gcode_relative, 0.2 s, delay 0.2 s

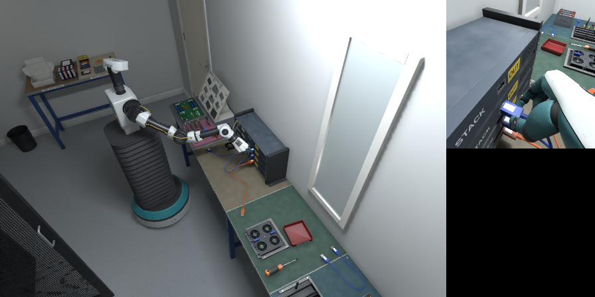R 559 -710 189, 52 -5 -85, -2 -100 5, 6, tips 16 32 124, 15 62 125, 7 45 63, -10 43 56, -22 42 51. Base. Camera -249 -1814 1564, 34 62 -70, 84 -53 -6

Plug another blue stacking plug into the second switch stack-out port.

G91 G1 X0.0 Y0.0 Z0.0 A0.0 B0.0 C0.0 S0.0
M100 (thumb) -1.7 -13.0 6.9
M100 (index) -3.1 12.8 8.8
M100 (base) -0.1 0.0 -0.1
